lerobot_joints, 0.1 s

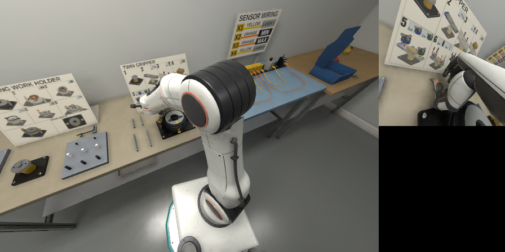R joints -26 14 118 -87 40 98, 654 154 875, 21 -7 -98, 91 -34 22, 32, tips 23 29 158, 23 103 160, 9 62 106, -14 57 93, -30 55 84. Torso joints 418. Base. Camera 15 139 1478, 60 -15 -78, -24 -97 0
{"j1.pos": -25.6, "j2.pos": 13.6, "j3.pos": 117.8, "j4.pos": -86.7, "j5.pos": 39.5, "j6.pos": 97.6, "grip.pos": 23, "thumb_x.pos": 22.6, "thumb_y.pos": 29.4, "thumb_z.pos": 158.1, "index_x.pos": 22.7, "index_y.pos": 103.3, "index_z.pos": 159.6, "middle_x.pos": 8.8, "middle_y.pos": 61.7, "middle_z.pos": 105.5, "ring_x.pos": -13.9, "ring_y.pos": 57.0, "ring_z.pos": 93.4, "little_x.pos": -30.0, "little_y.pos": 55.4, "little_z.pos": 84.4, "t1.pos": 417.9, "forward.pos": 0.0, "left.pos": 0.0, "turn_left.pos": 0.0}

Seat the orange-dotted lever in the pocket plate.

{"j1.pos": -25.7, "j2.pos": 14.3, "j3.pos": 117.8, "j4.pos": -88.1, "j5.pos": 40.1, "j6.pos": 99.3, "grip.pos": 23, "thumb_x.pos": 22.5, "thumb_y.pos": 29.3, "thumb_z.pos": 158.5, "index_x.pos": 22.7, "index_y.pos": 103.3, "index_z.pos": 159.6, "middle_x.pos": 8.8, "middle_y.pos": 61.7, "middle_z.pos": 105.4, "ring_x.pos": -13.9, "ring_y.pos": 56.9, "ring_z.pos": 93.3, "little_x.pos": -30.4, "little_y.pos": 55.4, "little_z.pos": 84.5, "t1.pos": 417.8, "forward.pos": -0.2, "left.pos": 0.1, "turn_left.pos": 0.0}
